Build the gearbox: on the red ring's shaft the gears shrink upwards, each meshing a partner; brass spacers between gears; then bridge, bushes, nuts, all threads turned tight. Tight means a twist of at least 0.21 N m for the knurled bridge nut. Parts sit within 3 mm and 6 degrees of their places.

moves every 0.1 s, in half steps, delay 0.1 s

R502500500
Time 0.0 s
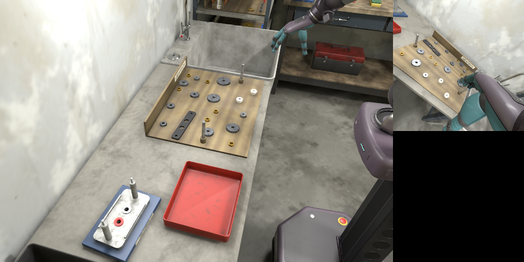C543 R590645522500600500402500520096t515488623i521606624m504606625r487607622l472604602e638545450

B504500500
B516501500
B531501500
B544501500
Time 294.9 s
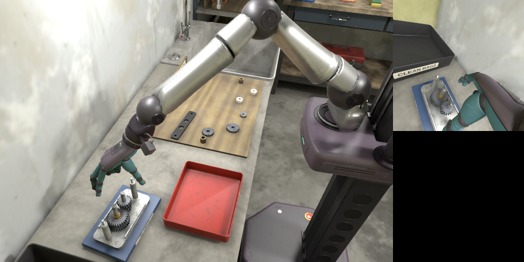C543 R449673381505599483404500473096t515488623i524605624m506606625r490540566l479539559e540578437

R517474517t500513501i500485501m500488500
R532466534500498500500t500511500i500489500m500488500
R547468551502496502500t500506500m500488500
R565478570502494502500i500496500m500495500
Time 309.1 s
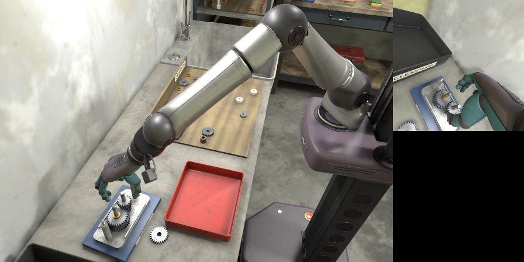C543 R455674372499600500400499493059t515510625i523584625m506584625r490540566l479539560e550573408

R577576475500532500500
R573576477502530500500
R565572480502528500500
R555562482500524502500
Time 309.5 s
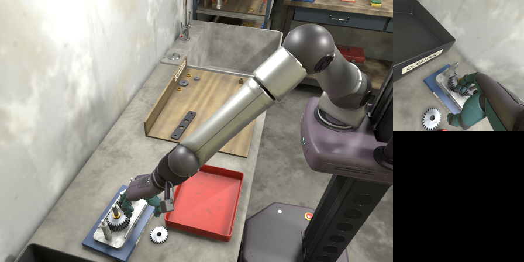C543 R468688367500600500401500512059t515510625i523584625m506584625r490540566l479539560e558577389

R545556485500518502500
R533546490500512500500
R524538494
R512522499
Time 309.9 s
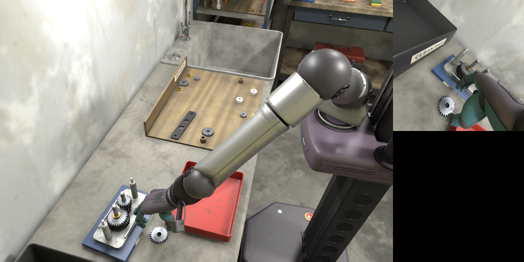C543 R474698365499600500402499521059t515510625i523584625m506584625r490540566l479539560e562583380

R506510502
hold
hold
hold
R502504500
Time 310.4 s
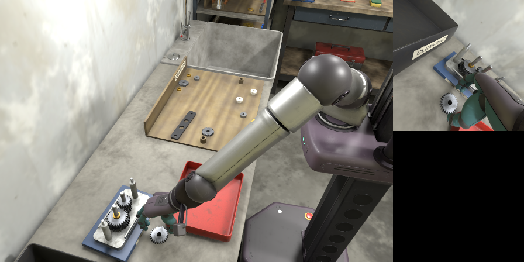C543 R475699365499600500402499521059t515510625i523584625m506584625r490540566l479539560e562584379

R502510500
R502522500
R502530500500500502500
R502530502
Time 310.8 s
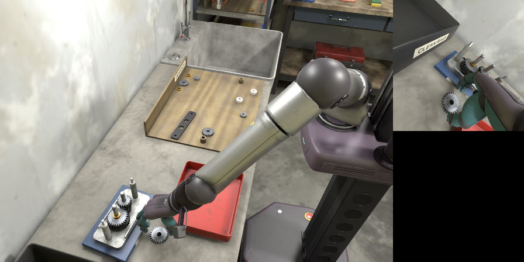C543 R474703365499600500402499521059t515510625i523584625m506584625r490540566l479539560e562587377

R502524502
R502516502
R502512502m500501500
hold
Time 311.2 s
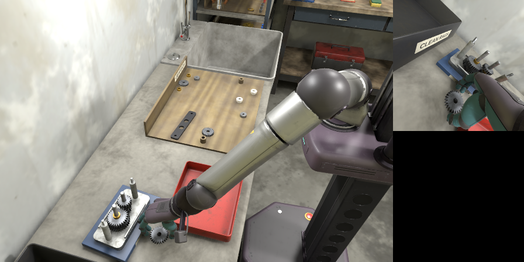C543 R475706364498600500402498521057t515510625i523584625m506581625r490540566l479539560e562590375

hold
R502498504m500504501
R502486504
R502470504m500505501
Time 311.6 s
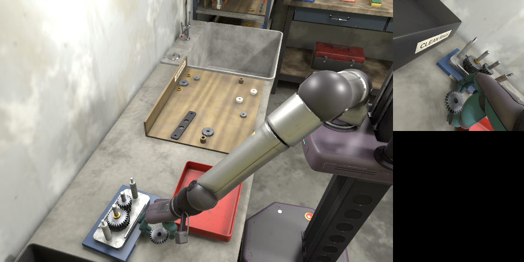C543 R475706364498600501402498521058t515510625i523584625m506582625r490540566l479539560e562590375

R500456504
R502450502m500499500
R504452502
R504466502
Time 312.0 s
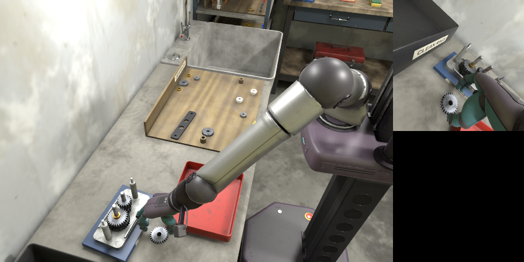C543 R474698365499600500402498521059t515510625i523584625m506584626r490540566l479539560e563583378

hold
hold
hold
R502496500500514500500e496504500
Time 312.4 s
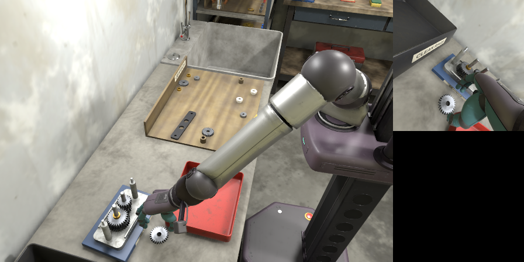C543 R475696365499600500402499521059t515510625i523584625m506584626r490540566l479539560e563582379

R502494500500528500500
R502498500500538500500
R502502500500538500500
R502508502500538500500
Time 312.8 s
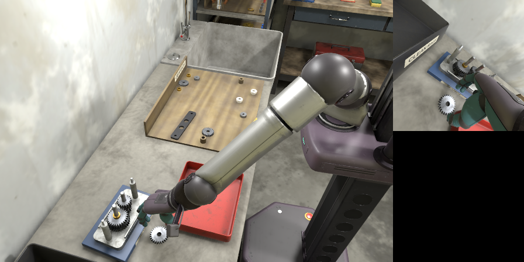C543 R475696364499600500408499540059t515510625i523584625m506584626r490540566l479539560e564584378

R502512502500540500500
R502514502500540500500
R502516500500538500500
R502510502500524500500
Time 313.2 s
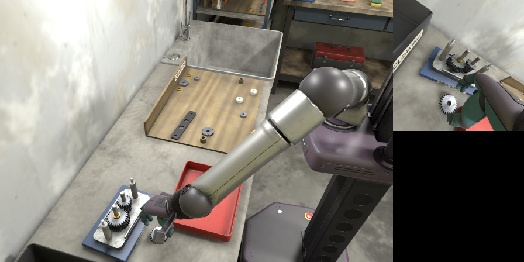C543 R474698364499600501421499561059t515510625i523584625m506584626r490540566l479539560e562590374

R502504502500512500500
hold
hold
hold
R502504500
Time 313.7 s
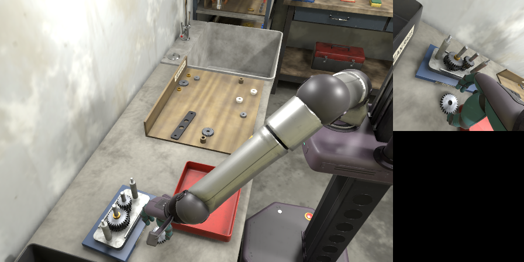C543 R474699365499600501425499566059t515510625i523584625m506584626r490540566l479539560e562592374

R502510502
R502522502
R502530502
R502532502
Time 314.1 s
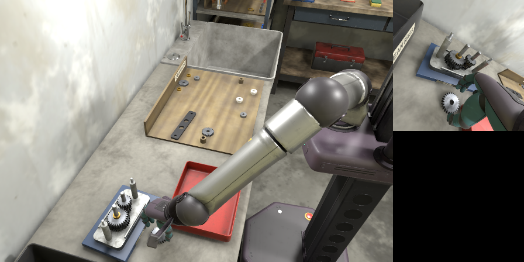C543 R474703365499600501424499565059t515510625i523584625m506584626r490540566l479539560e561594373

R502524502
R502516502
R502510500
hold
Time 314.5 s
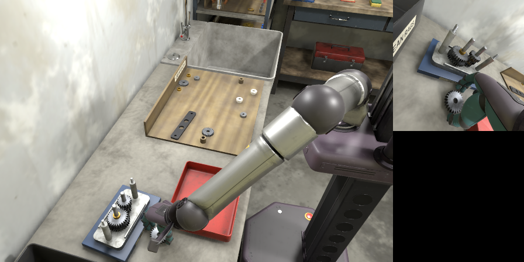C543 R474706365499600501424499565058t515510625i523584625m506583625r490540566l479539560e561597372

hold
R502500502
hold
Rm501502500
Rt500505500i500495500m500495500
hold
R500500504i500495500m500495500
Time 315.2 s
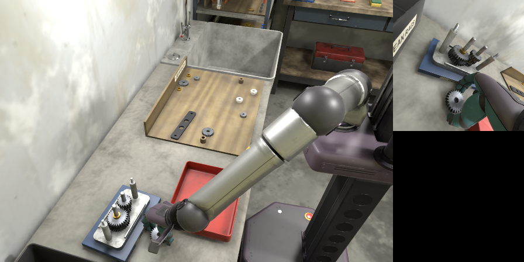C543 R475707364499600501424499566054t515512625i523581625m506580625r490540566l479539560e561597372

Rt500504500i500495500m500495500
Rt500504500i500495500m500495500
Rt500504500i500496500m500498500
Rt500505500i500496500m500501500
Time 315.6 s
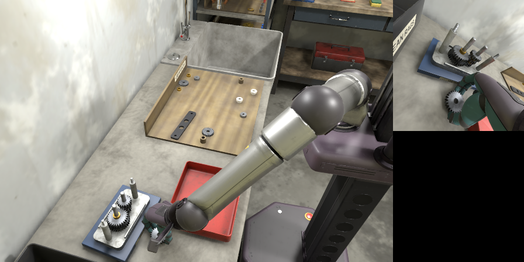C543 R474707365500600501424499565046t515514625i523575625m506574626r490540566l479539560e560597372

Rt500503499i501500500m500498499
Rt500509499i500497500m500495499r500500499l500501499
Rt501515498i499494499m500492498r500500497l500500497
R502498502t501517498i499493499m500492498l501500497
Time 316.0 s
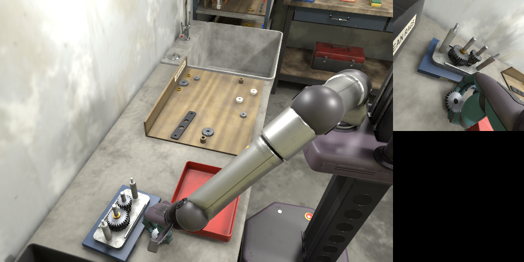C543 R474707365500600501424499565044t515515624i524574625m506573625r490541565l479539559e560597372

R502492502t501518497i499492498m500491498r500500497l501500497
R502484502r500500497
R502474502l500500498
R502464500i499492499r500500497l500500498
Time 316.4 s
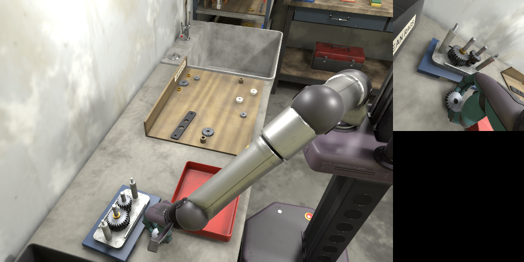C543 R474706365500600501424499565042t515516624i524574625m506573625r490540561l479539555e561596372

R502456500
R502454502r500501497l500501498
R504466502
R504482502
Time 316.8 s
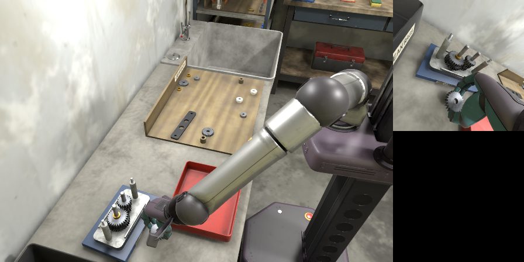C543 R474699365499600501424499565042t515516624i523574625m506573626r490541558l479540553e562591374

Rr500501498l500501499
hold
hold
R492478507500494500500i499491498r499501499l500501499
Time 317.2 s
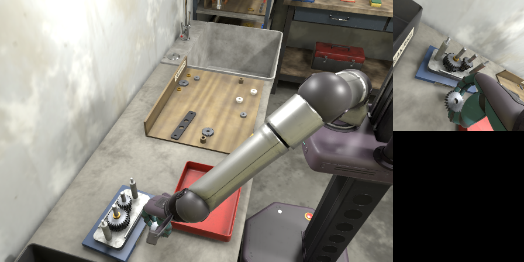C543 R474698365499600501424499565042t515516624i523574625m506573626r490542556l478541552e563591374

R483460509500486500500
R469442514498474502500
R463438516498464502500
R457438521500458500500
